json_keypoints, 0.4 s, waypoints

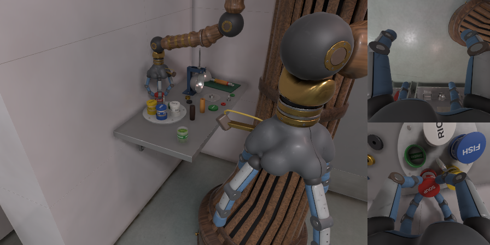R 354 -560 95, 3 -1 -100, 98 -20 3, 53, tips 0 -35 178, 36 0 178, 0 38 178, -37 0 178. L 397 516 361, 0 0 -100, 0 -100 0, 195, tips 0 110 179, 110 0 179, 0 -110 179, -110 0 179. Base. Camera 657 767 733, -27 -80 -53, -95 33 -1
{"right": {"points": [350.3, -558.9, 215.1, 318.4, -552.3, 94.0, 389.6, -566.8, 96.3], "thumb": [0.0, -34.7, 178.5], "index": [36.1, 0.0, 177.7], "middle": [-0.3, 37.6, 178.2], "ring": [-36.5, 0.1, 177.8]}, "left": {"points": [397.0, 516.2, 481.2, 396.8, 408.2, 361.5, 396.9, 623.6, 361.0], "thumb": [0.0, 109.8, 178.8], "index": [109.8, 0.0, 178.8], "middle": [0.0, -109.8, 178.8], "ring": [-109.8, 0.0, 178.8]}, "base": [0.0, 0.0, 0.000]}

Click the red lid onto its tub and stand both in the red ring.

{"right": {"points": [351.5, -559.2, 206.9, 325.8, -553.5, 86.3, 382.2, -565.1, 87.5], "thumb": [0.0, -20.8, 172.3], "index": [16.7, 0.2, 169.2], "middle": [-0.3, 15.7, 168.3], "ring": [-16.6, 1.0, 169.0]}, "left": {"points": [397.0, 516.7, 480.9, 396.9, 408.9, 361.1, 397.0, 624.3, 360.7]}, "base": [0.1, 0.3, 0.001]}
